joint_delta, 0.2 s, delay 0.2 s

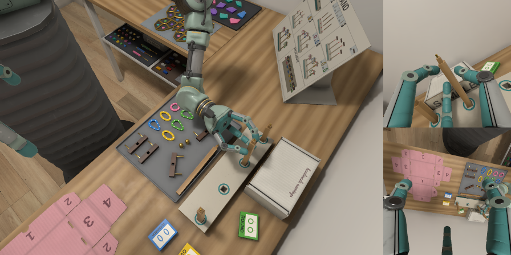R joints 106 10 -84 92 -116 122 132, 452 23 436, 0 0 -100, 0 100 0, 142, tips 0 -82 147, 71 41 147, -71 41 147. L joints 38 56 -90 85 -36 -79 -108, 571 448 136, 97 22 2, 22 -97 0, 34, tips 0 25 147, 22 -13 146, -21 -13 146. Torso joints 495. Base. Camera 742 191 690, -46 23 -86, 50 87 -3

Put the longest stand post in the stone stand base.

R500500500501500500501500 L475516512553526468491479t500493497i493504498m507504498 B500500500
